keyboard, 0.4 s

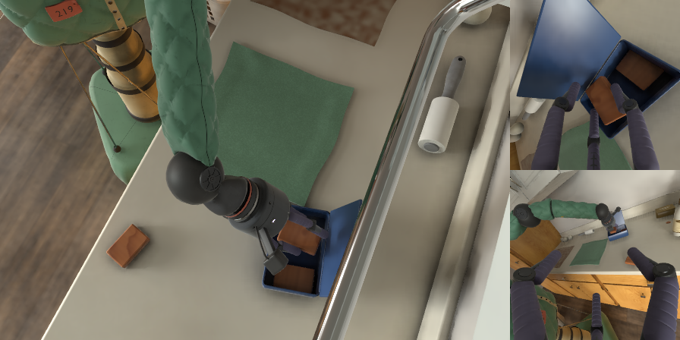R -483 506 242, 98 18 0, 2 -10 -99, 102. L 71 718 143, 66 73 -17, -54 30 -78, 54. Camera 802, -2 94 34, 100 2 0

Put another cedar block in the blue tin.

L> f34 x16
